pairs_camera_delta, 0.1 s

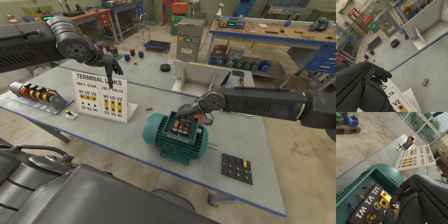R 71 50 529, 0 65 76, -94 -26 22, 4, tips 14 27 90, 15 49 92, 6 37 53, -9 36 47, -18 35 43. L -219 -139 474, 0 64 76, -12 76 -64, 81, tips 13 10 103, 18 -89 104, 3 -90 105, -11 -90 102, -24 -88 86. Base. Camera 677, 0 -64 -77

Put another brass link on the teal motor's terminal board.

R: position x=-5 y=+3 z=+7 rotation rx=+0.4 ry=-0.1 rz=+0.2 grip=-4 thumb thumb_x=+1 thumb_y=+6 thumb_z=-3 index index_x=+1 index_y=-6 index_z=-4 middle middle_x=+0 middle_y=+0 middle_z=+0 ring ring_x=+0 ring_y=+0 ring_z=+0 little little_x=+0 little_y=+0 little_z=+0 | L: position x=+0 y=+0 z=+0
